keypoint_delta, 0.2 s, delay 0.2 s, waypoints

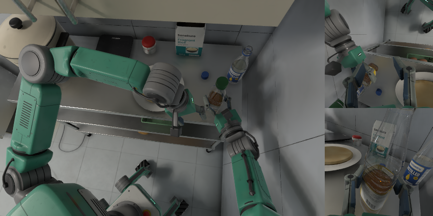R 135 660 285, -29 17 94, 95 -1 30, 53. L 44 587 178, 36 93 -11, -93 34 -13, 61. Camera 736, -8 93 35, 100 9 0

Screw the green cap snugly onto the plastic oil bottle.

R500500500508500502490501496 L501499500500500499500500499
